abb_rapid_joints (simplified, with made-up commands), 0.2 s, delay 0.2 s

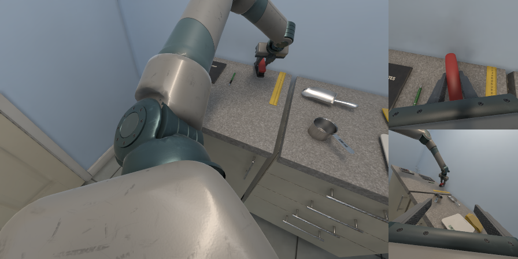R joints 44 23 -16 91 -75 71 -69, 684 -68 199, 14 99 -7, 93 -11 36, 128. L joints -53 127 16 76 79 -49 -87, 667 764 63, 26 58 -78, 91 -41 0, 35. Torso joints 653. Camera 80 76 504, 19 62 -76, 95 -30 0
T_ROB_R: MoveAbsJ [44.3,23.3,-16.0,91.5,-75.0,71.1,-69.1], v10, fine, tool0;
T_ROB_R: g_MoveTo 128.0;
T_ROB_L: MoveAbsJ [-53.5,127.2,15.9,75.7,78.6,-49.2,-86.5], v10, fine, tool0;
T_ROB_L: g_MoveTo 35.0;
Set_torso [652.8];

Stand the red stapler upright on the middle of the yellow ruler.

T_ROB_L: MoveAbsJ [-49.1,128.1,15.4,89.0,69.8,-45.9,-84.2], v300, fine, tool0;
T_ROB_L: g_MoveTo 24.2;
